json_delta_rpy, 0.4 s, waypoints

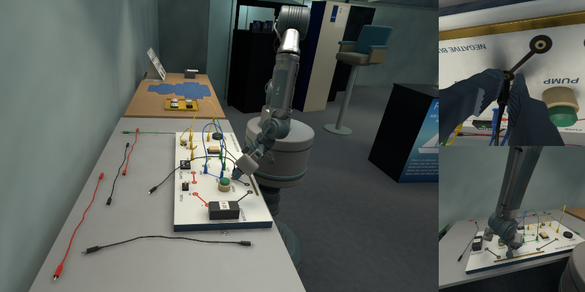R 152 420 57, 48 -1 -88, 9 100 4, 12. Base. Camera 56 1347 629, 17 -88 -44, -97 -22 7

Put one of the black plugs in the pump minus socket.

{"arm": {"position": {"x": 0.3, "y": 0.1, "z": -3.5}, "rotation": {"roll": 0.0, "pitch": 0.1, "yaw": 0.0}, "grip": 0.29}, "base": {"forward": 0.6, "left": -1.0, "turn_left": 0.0}}
